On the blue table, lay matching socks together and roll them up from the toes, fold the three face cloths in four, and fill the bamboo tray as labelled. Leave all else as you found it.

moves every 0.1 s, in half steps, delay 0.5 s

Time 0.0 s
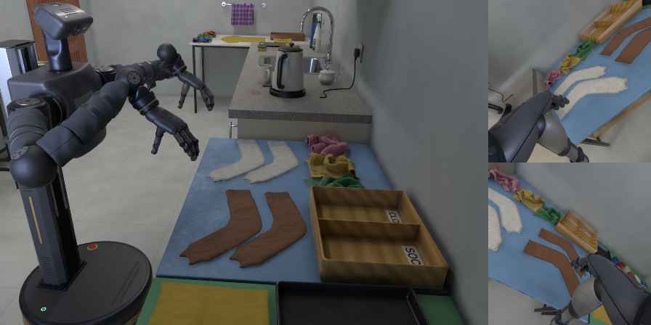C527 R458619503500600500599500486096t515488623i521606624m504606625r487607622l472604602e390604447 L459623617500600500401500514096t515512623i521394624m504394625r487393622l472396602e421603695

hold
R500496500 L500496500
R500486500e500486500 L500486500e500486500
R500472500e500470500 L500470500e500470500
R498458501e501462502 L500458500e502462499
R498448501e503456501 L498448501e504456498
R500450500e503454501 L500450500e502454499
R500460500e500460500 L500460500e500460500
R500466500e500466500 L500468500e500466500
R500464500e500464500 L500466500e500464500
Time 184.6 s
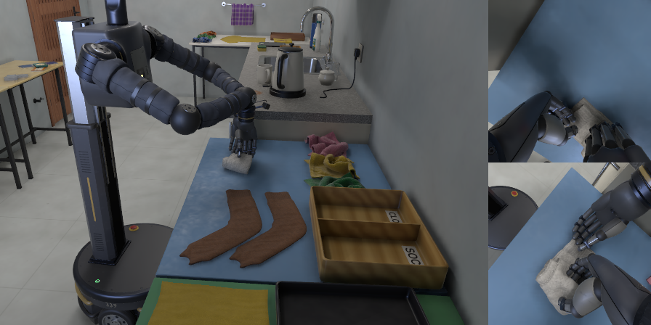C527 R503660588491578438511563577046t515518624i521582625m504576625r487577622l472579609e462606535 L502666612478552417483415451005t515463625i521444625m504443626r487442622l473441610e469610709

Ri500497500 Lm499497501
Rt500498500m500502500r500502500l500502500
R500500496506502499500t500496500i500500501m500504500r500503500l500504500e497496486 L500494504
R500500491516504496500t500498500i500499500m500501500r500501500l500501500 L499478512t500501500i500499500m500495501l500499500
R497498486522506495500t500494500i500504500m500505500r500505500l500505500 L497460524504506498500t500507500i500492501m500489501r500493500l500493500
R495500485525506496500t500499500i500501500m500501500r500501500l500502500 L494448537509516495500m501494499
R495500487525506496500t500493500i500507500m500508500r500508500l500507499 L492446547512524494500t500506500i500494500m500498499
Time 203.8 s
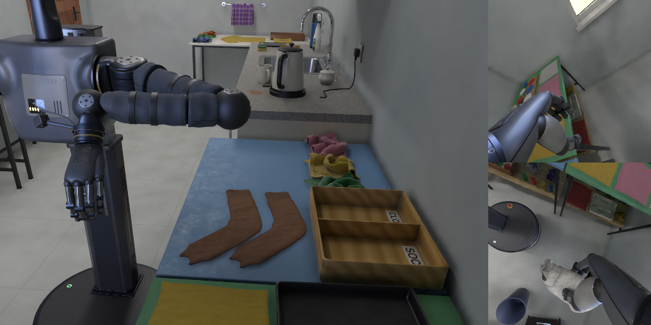C527 R333612415439574528568567470009t514536623i521560625m504561625r487557621l472558609e282569451 L420621430501600500492500600040t515481625i521426625m504426626r488425622l473423609e497577470

B511500500
B511500500
B511500500
B510500500
B510500500
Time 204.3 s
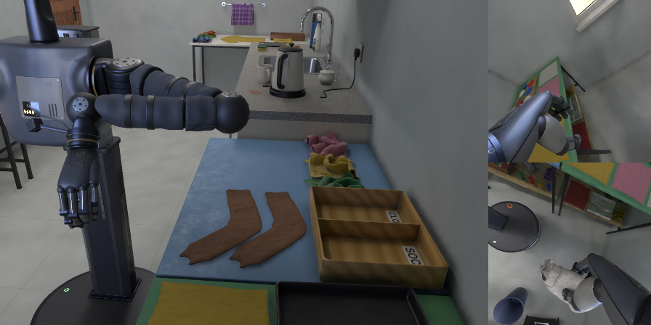C527 R333612409439574528568567470009t514536623i521560625m504561625r487557621l472558609e281569446 L419621424500600500492500600040t515481625i521426625m504426626r488425622l473423609e497577464

B510500500
B510500500
B509500500
B509500500
B508500500
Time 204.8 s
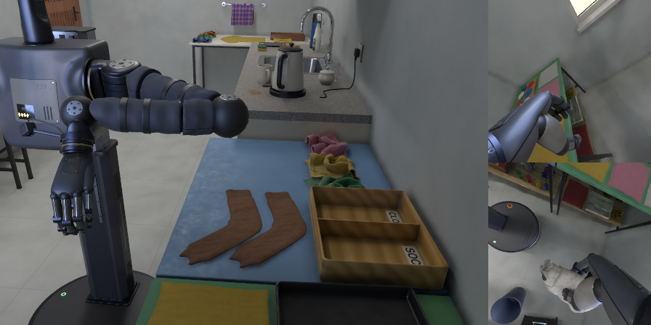C527 R332612403439574528568567470009t514536623i521560625m504561625r487557621l472558609e281569440 L418621418501600500492500600040t515481625i521426625m504426626r488425622l473423609e496577458

B508500500
B508500500
B507500500
B506500500
B506500500
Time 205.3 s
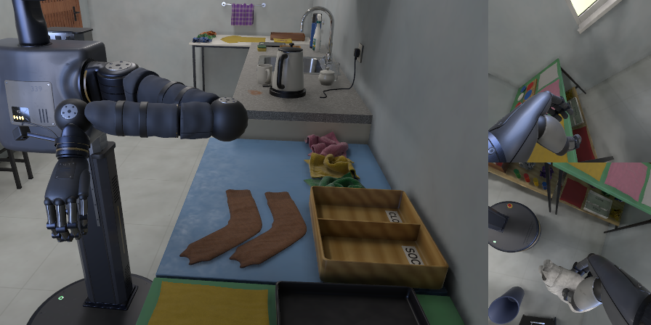C527 R331612398439574528568567470009t514536623i521560625m504561625r487557621l472558609e280569435 L418621413501600500492500600040t515481625i521426625m504426626r488425622l473423609e496577453

B506500500
B505500500
B504500499
B503500499
B503500500
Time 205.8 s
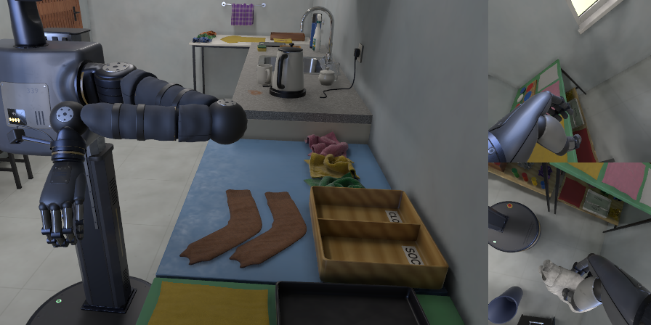C527 R331612394439574528568567470009t514536623i521560625m504561625r487557621l472558609e280569431 L418621409501600500492500600040t515481625i521426625m504426626r488425622l473423609e495577449

hold
B501500500
hold
B501500502
B501500506
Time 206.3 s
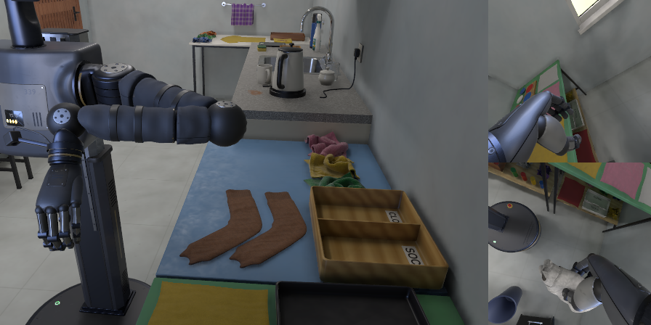C527 R331612392439574528568567470009t514536623i521560625m504561625r487557621l472558609e280569429 L417621407501600500492500600040t515481625i521426625m504426626r488425622l473423609e495577447

B501500512
B501500518
B502500524
L501500502 B503500529
R502500499 B503500535
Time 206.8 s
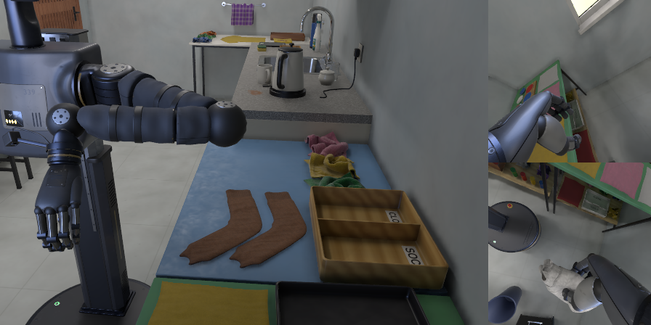C527 R331612391439574527568567470009t514536623i521560625m504561625r487557621l472558609e280569428 L417621407501600500492500600040t515481625i521426625m504426626r488425622l473423609e495577447

R502500499 B504500540
L503500501 B504500545
B505500550
B505500555
B505500559
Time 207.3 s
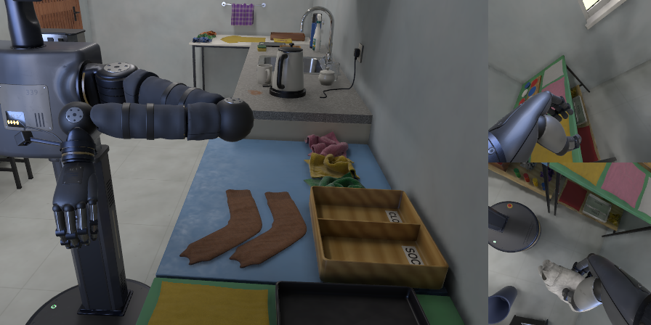C527 R343612386436574521571567477009t514536623i521560625m504561625r487557621l472558609e289569418 L428621410501600500482500598040t515481625i521426625m504426626r488425622l473423609e501577458

B506500563
B506500567
R503500501500498500500 L501500502 B506500570
B507500573
B508500576
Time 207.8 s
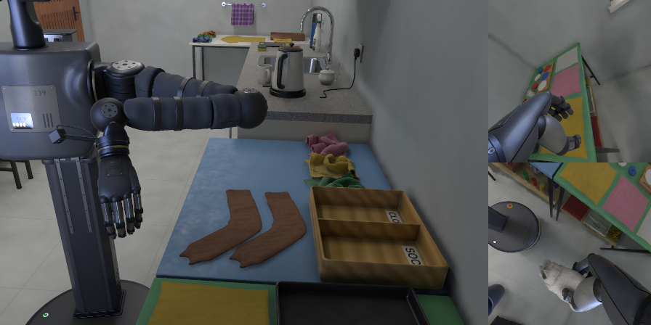C527 R366612381434574510573567490009t514536623i521560625m504561625r487557621l472558609e310569401 L445621419500600500465500594040t515481625i521426625m504426626r488425622l473423609e510577482

B507500580
B507500582
B508501583
B508501584
B508501586
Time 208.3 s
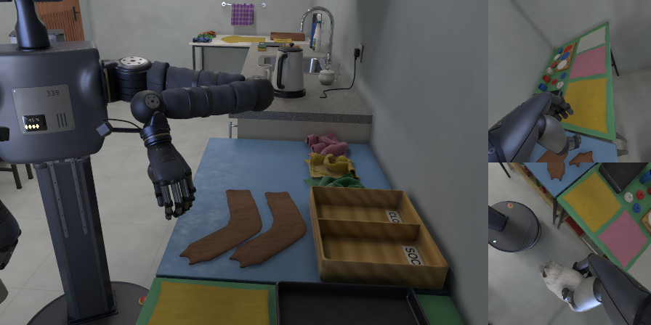C527 R402612381433574492573567510009t515536623i521560625m504561625r487557621l472558609e343569385 L468621439500600500442500581040t515481625i521426625m504426626r488425622l473423609e514577517

B508501586
B508501586
Ri500492498 B508501585
B508501585
B508501583
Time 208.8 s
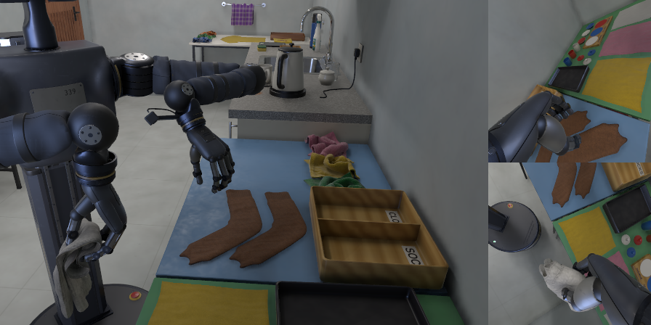C527 R442612393439574472567567532009t516536623i521560625m504561625r487557621l472558609e385569378 L487621468500600501420500560040t515481625i521426625m504426626r488425622l473423609e507577557

Ri499491497m500496498r501498500l500499500 B507501582
B507501580
Rt500514495 B507501577
Rr500499500 B507501574
B507501571
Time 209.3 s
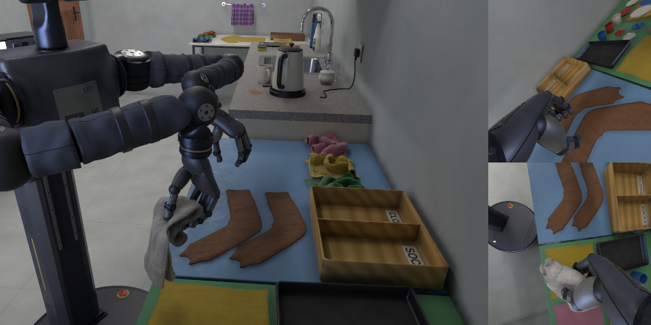C527 R481612420453574452551567554009t516537623i521560625m504561625r487557621l472558609e429569385 L497621507500600501404500528040t515481625i521426625m504426626r488425622l473423609e487577593

B506501568
B506501564
B505501560
R499498498 B505501556
B505501551
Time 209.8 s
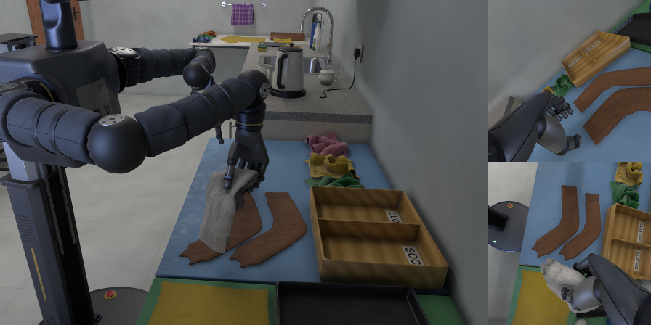C527 R502612449467574441535567565009t517537623i521560625m504560625r488556622l472557609e464569403 L495621536500600500400500501040t515481625i521426625m504426626r488425622l473423609e459577619

B504501546
B503501541
R499500498 B503501537
L499498498 B503500531
B502500525
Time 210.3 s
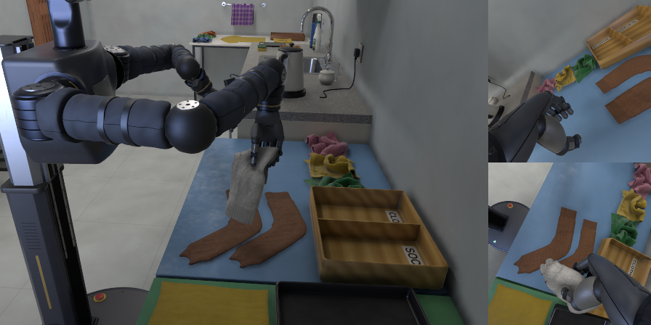C527 R515612480483574435518567572008t517537623i521560625m504560625r488556622l472557609e487569424 L486621563500600500403500476040t515481625i521426625m504426626r488425622l473423609e434577633

B502500520
L501500497 B501500515
R498500496 B501500508
hold
hold
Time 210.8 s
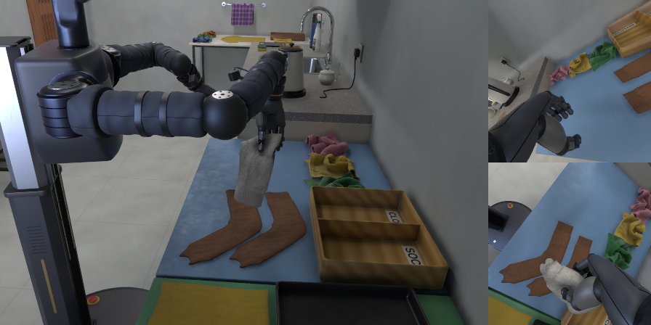C527 R518612496491574433509567573008t517537623i521560625m504560625r488556622l472557609e497569438 L479621575500600500406500465040t515481625i521426625m504426626r488425622l473423609e418577638

hold
hold
hold
hold
hold
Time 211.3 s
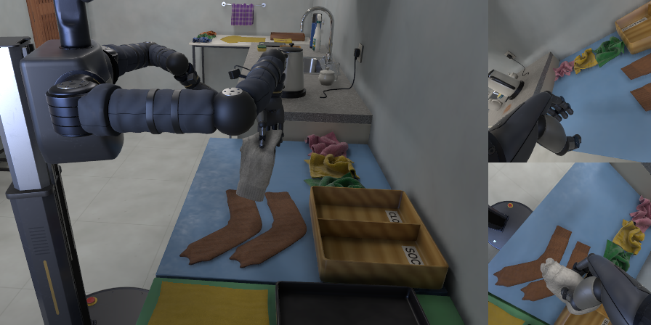C527 R519612501494574433506567574008t517537623i521560625m504560625r488556622l472557609e500569440 L477621578500600500408500461040t515481625i521426625m504426626r488425622l473423609e415577639

hold
hold
hold
hold
hold
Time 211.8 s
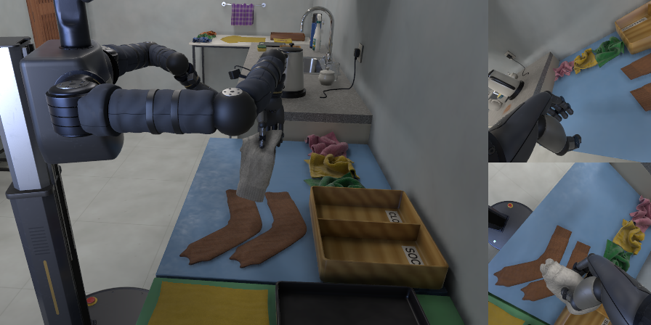C527 R519612501494574433506567574008t517537623i521560625m504560625r488556622l472557609e500569440 L477621578500600500408500461040t515481625i521426625m504426626r488425622l473423609e415577639

hold
hold
hold
hold
hold
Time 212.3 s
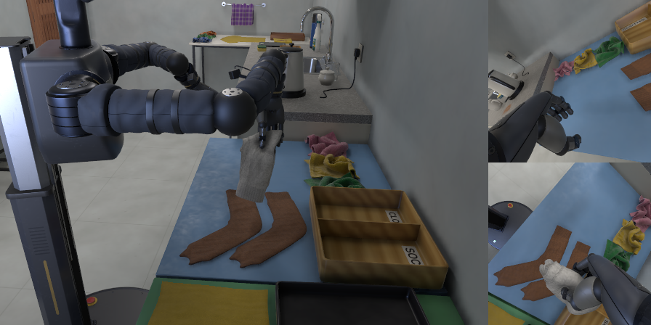C527 R519612501494574433506567574008t517537623i521560625m504560625r488556622l472557609e500569440 L477621578500600500408500461040t515481625i521426625m504426626r488425622l473423609e415577639

hold
hold
hold
hold
hold
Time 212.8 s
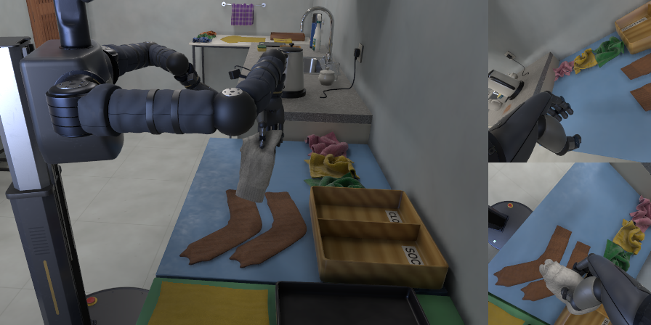C527 R519612501494574433506567574008t517537623i521560625m504560625r488556622l472557609e500569440 L477621578500600500408500461040t515481625i521426625m504426626r488425622l473423609e415577639

hold
hold
hold
hold
R513496491
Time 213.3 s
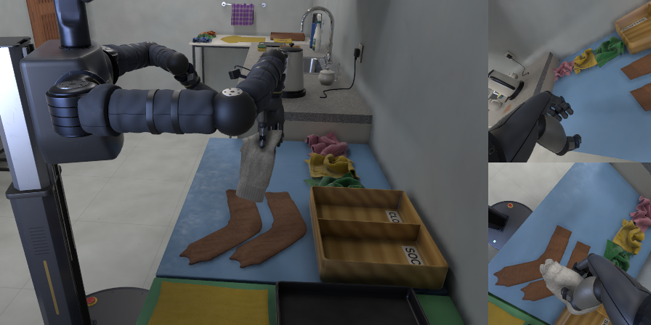C527 R519612501494574433506567574008t517537623i521560625m504560625r488556622l472557609e500569440 L477621578500600500408500461040t515481625i521426625m504426626r488425622l473423609e415577639

R528490481499498498500
R544484473500496496500
R557484466500496496500
R561484462500496496500
R561486462500494496500
R562490464
R564494463500496496500
R566498462500494496500
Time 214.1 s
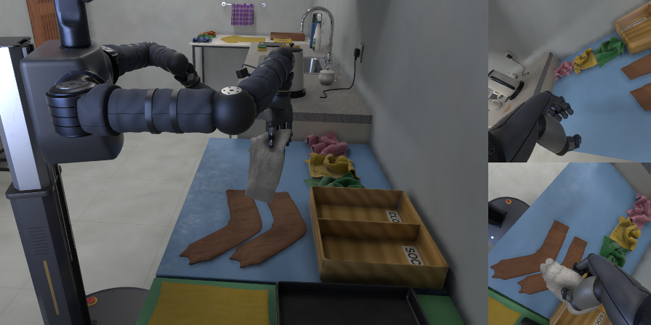C527 R528610495496574433506567574008t517537623i521560625m504560625r488556622l472557609e499567439 L477621578500600500408500461040t515481625i521426625m504426626r488425622l473423609e415577639

R567500459500494496500
R571502459500496496500
R575504457497496495500
R573506458497496495500
R570506462500496496500
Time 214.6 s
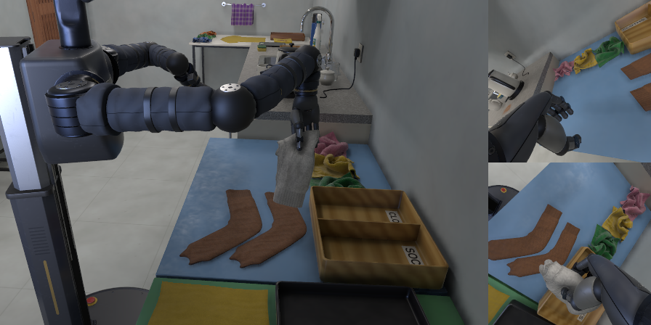C527 R548607484502574433505567574008t517537623i521560625m504560625r488556622l472557609e499566438 L477621578500600500408500461040t515481625i521426625m504426626r488425622l473423609e415577639

R560508467500496496500
R551510472499494494500
R537520476
R527532482
R521554485
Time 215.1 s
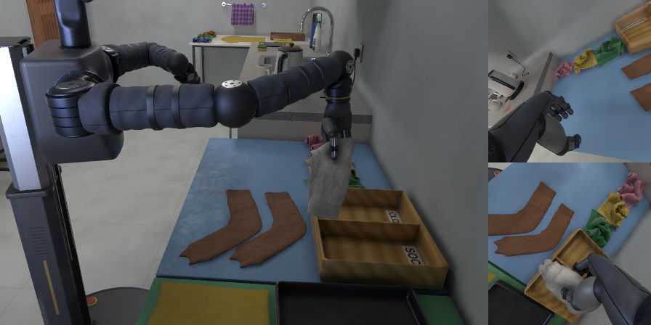C527 R568609473507574433506567574008t517537623i521560625m504560625r488556622l472557609e500565446 L477621578500600500408500461040t515481625i521426625m504426626r488425622l473423609e415577639

R517570489
R510568493
R504552495
R501526497
R500508500
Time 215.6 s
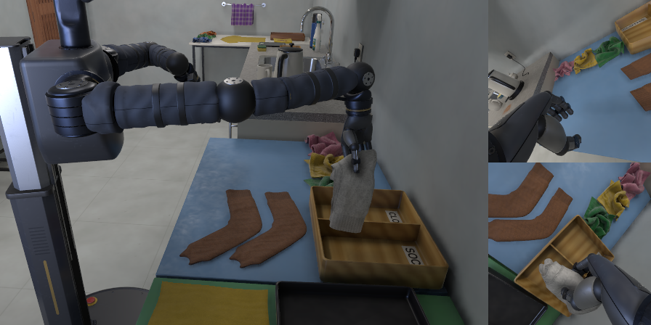C527 R576617467510573433505567574008t517537623i521560625m504560625r488556622l472557609e500568456 L477621578500600500408500461040t515481625i521426625m504426626r488425622l473423609e415577639

R500500500
hold
hold
hold
hold
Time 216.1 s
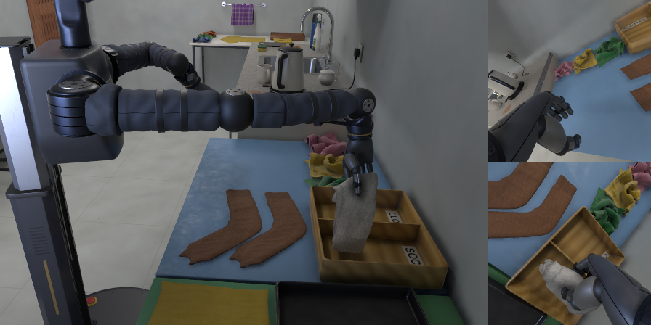C527 R577628466510573433505567574008t517537623i521560625m504560625r488556622l472557609e500574459 L477621578500600500408500461040t515481625i521426625m504426626r488425622l473423609e415577639

hold
hold
hold
hold
hold
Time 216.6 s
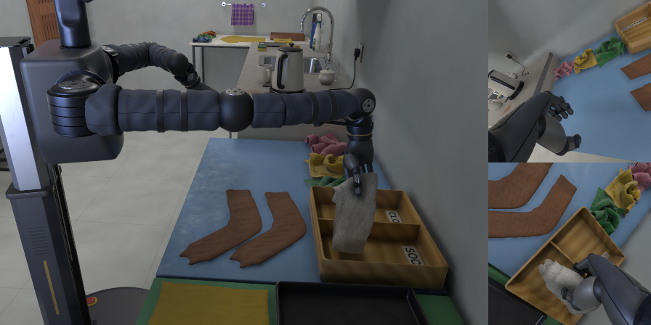C527 R577628466510573433505567574008t517537623i521560625m504560625r488556622l472557609e500574459 L477621578500600500408500461040t515481625i521426625m504426626r488425622l473423609e415577639

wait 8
R500506509
R499514516
R499520516
R501524506e499510494
R500524487502500499500
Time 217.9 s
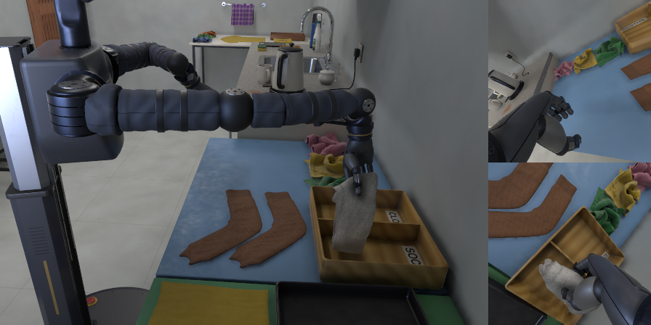C527 R577628466510573433506567574008t517537623i521560625m504560625r488556622l472557609e500574459 L477621578500600500408500461040t515481625i521426625m504426626r488425622l473423609e415577639

R498524465
R495520460500500500500
R494518462
R494516467
R493516465
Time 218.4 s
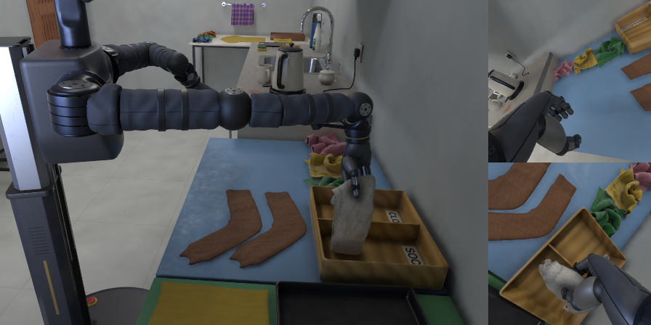C527 R577633469511573433506567574008t517537623i521560625m504560625r488556622l472557609e499576461 L477621578500600500408500461040t515481625i521426625m504426626r488425622l473423609e415577639

R493516465
R495518464
R496522466
R496524471
R495520478
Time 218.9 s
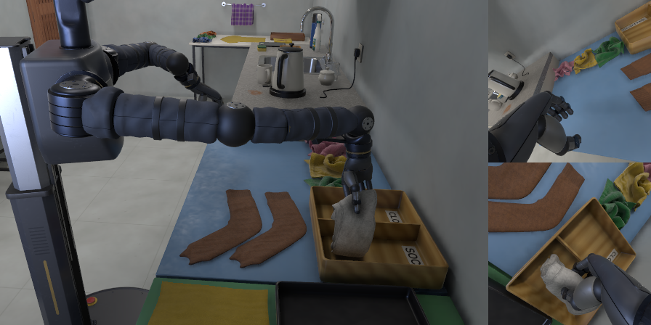C527 R576639458511573433506567574008t517537623i521560625m504560625r488556622l472557609e500579446 L477621578500600500408500461040t515481625i521426625m504426626r488425622l473423609e415577639

R496512484
R497506490
hold
hold
R501500502
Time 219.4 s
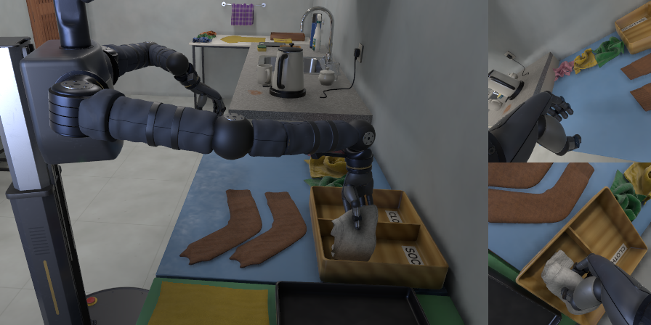C527 R575644450511573433506567574008t517537623i521560625m504560625r488556622l472557609e499582438 L477621578500600500408500461040t515481625i521426625m504426626r488425622l473423609e415577639

hold
hold
hold
hold
R499506498
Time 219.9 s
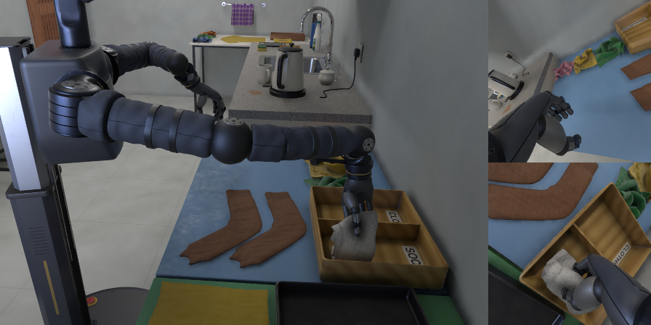C527 R575645448511573433506567574008t517537623i521560625m504560625r488556622l472557609e498583437 L477621578500600500408500461040t515481625i521426625m504426626r488425622l473423609e415577639

R499512498
R498520496
R499526498
R498528501496500502500
R501528506492500502500
R503530510490502503500
R502528513490502503500
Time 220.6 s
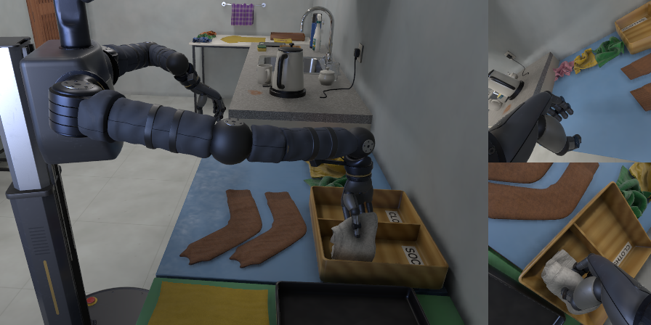C527 R575647448511573433506567574008t517537623i521560625m504560625r488556622l472557609e498584437 L477621578500600500408500461040t515481625i521426625m504426626r488425622l473423609e415577639

R501526515492500502500
R498522514
R497514508
hold
hold
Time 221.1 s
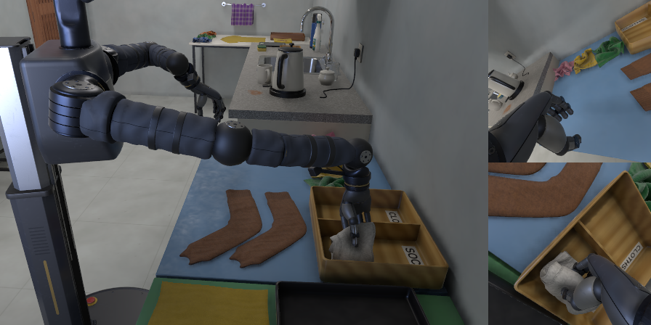C527 R575656449508569428505572570008t517537623i521560625m504560625r488556622l472557609e499588450 L477621578500600500408500461040t515481625i521426625m504426626r488425622l473423609e415577639

hold
hold
hold
hold
R500498500
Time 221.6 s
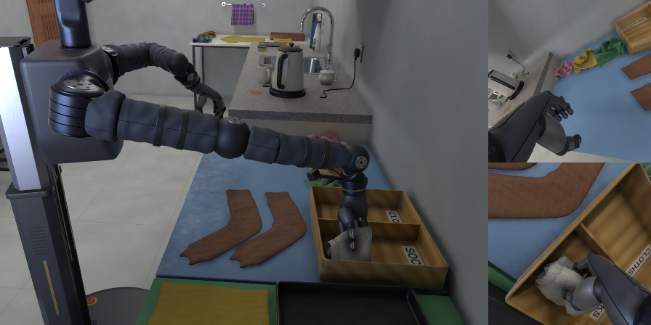C527 R575659451508568427505573568008t517537623i521560625m504560625r488556622l472557609e498590458 L477621578500600500408500461040t515481625i521426625m504426626r488425622l473423609e415577639

hold
hold
hold
hold
hold
hold
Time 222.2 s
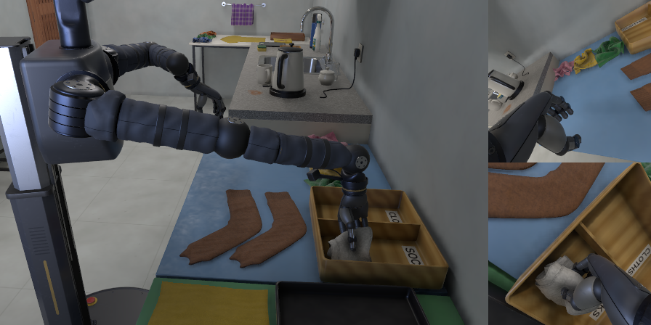C527 R575659451508568427505573568008t517537623i521560625m504560625r488556622l472557609e498590458 L477621578500600500408500461040t515481625i521426625m504426626r488425622l473423609e415577639

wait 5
R500504504508500498500
R499508507518500495500t500511496i500493498m500497499r500501500l500502500
R497508504522498495500t499501499i500500499m500502500r500506500l500506500
R498506505522498495500t498494501i500504500m500504501r500509500l500508500
R497506508523498497500t498488501i500509500m500509500r500509499l500511500e494500454
R497506511523498497500t498491501i500505500m500505500r500506500l500506500
R499504507521500496500t499486500i500510500m500508500r500509500l500510500
R500504504521500496500t500495500i500503500m500503500r500505500l500504500
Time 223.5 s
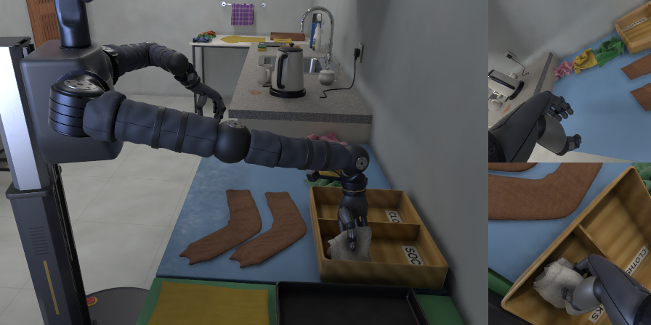C527 R575660452511575435506565576010t517536623i521561625m504561625r487558622l472559609e498590445 L477621578500600500408500461040t515481625i521426625m504426626r488425622l473423609e415577639

R502502504521500498500t500493500i500507500m500507500r500509500l501508500
R500502504520500499500t500498500i500503500m500504500r500504500l501504500
R498502505520500499500t500494500i500507500m500507500r500508500l500508500
R500502504520500499500t500497500i500503500m500503500r500503500l500504500
R502502504520500499500t500493500i500506500m500507500r500507500l500506500
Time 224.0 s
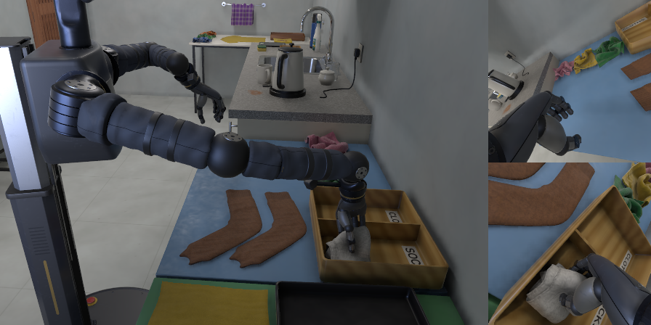C527 R574662455514585449507550586034t515522624i521571625m504570625r487570622l472572609e496592435 L477621578500600500408500461040t515481625i521426625m504426626r488425622l473423609e415577639

R500502504520500499500t500497500i500503500m500503500r500503500l500503500
R499498503523500497500t500495500i500505500m500505500r500505500l500505500
R499496498526500498500
R498496496526500498500t501497500i500503500m500503500r500503500l500503500
R499494498528500497500t501497500i500503500m500503500r500503500l500502500
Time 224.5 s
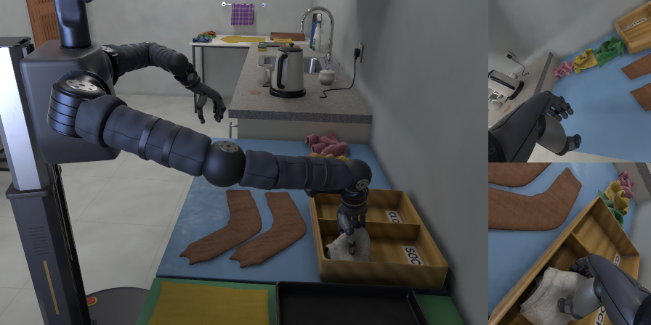C527 R575663457515594468508531595048t515515624i521578625m504578625r487579622l473581609e495594431 L477621578500600500408500461040t515481625i521426625m504426626r488425622l473423609e415577639

R499494498528500497500
R501494497526500498500
R499498498515500499500
hold
hold
